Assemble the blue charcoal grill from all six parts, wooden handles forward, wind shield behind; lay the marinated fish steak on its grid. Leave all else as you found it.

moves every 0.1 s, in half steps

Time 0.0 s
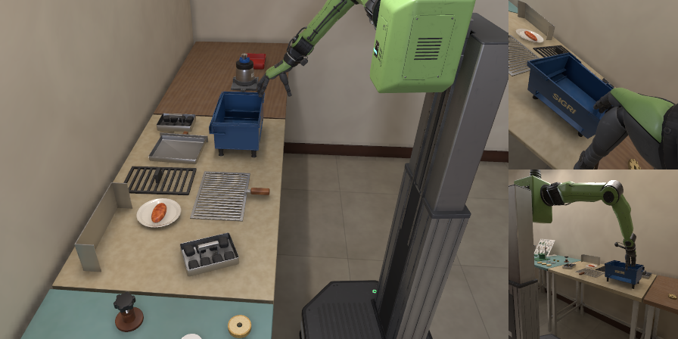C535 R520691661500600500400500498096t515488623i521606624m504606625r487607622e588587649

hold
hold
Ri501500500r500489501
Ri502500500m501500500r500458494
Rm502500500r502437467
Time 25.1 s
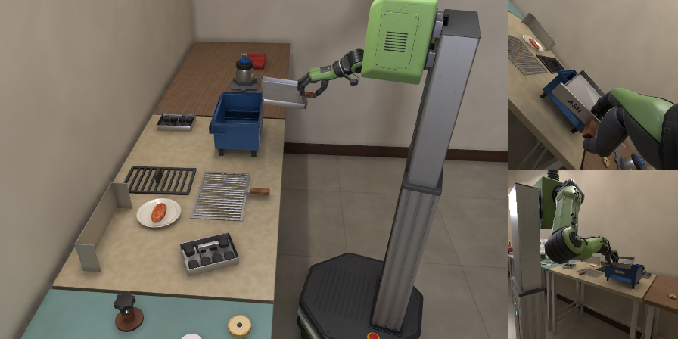C535 R555684645465590527406465495038t514522624i524575626m507575625r490543555e667646644

B474500491
Rt507541483m498477490 B486500496
hold
hold
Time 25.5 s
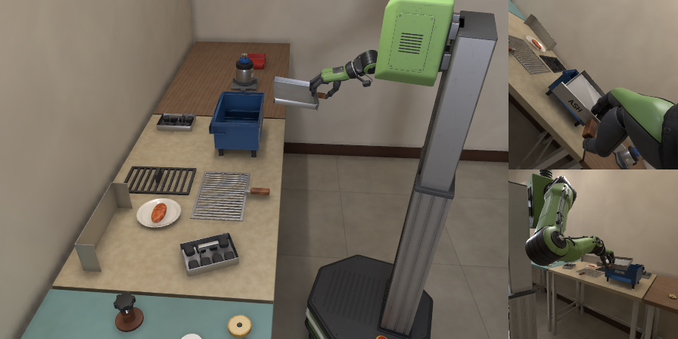C535 R563684643466590528406465497038t515522624i524575626m506575625r490543555e675646640

hold
hold
hold
hold
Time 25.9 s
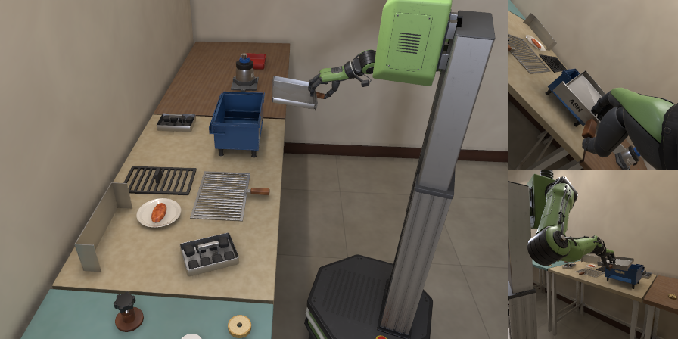C535 R563684644466590528406465497038t516522624i524575626m506575625r490543555e675646641

hold
hold
R500514496498508501500
R502534490497516499500
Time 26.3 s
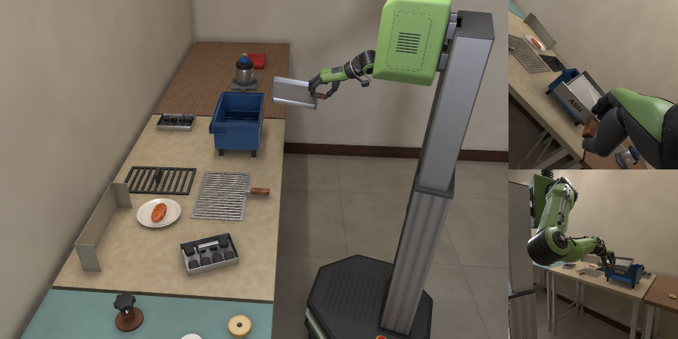C535 R563685644467590528406466499038t516522624i524575626m506575625r490543555e675647638

R497554479497520495500
R490566469498520490500
R479578461497514484500
R475584461496506482500
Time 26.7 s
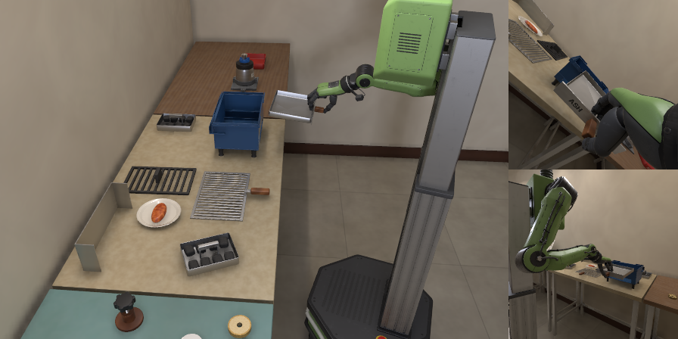C535 R562699638479593529404474512038t516522624i524575626m506575625r490543555e667662609

R473578471496502487500t504541483
R476568483497498495500
R480554492
R485542496
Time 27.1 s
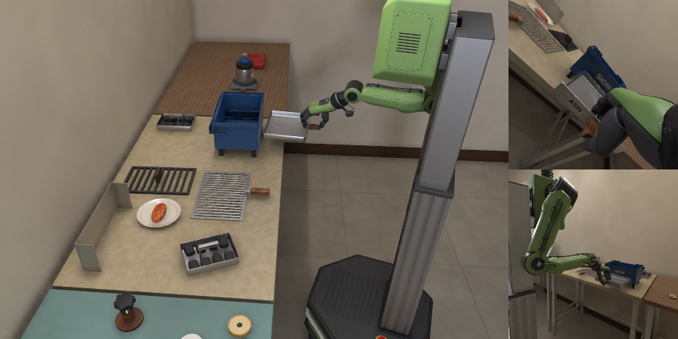C535 R557715634486595528403482512038t515522624i524575626m506575625r490543555e657668597

R488526497
R492516497
R496506497
hold
